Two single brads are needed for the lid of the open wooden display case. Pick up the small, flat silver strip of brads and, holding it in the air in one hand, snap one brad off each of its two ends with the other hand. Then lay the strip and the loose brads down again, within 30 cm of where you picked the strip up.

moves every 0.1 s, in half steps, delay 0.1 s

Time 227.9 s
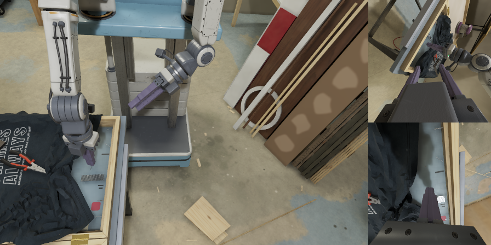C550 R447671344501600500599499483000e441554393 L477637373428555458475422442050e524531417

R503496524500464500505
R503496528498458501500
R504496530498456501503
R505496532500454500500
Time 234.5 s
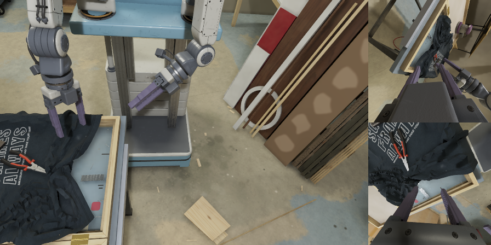C550 R436646355502598479560515578060e434526415 L477637373428555458475422442050e524531417

done
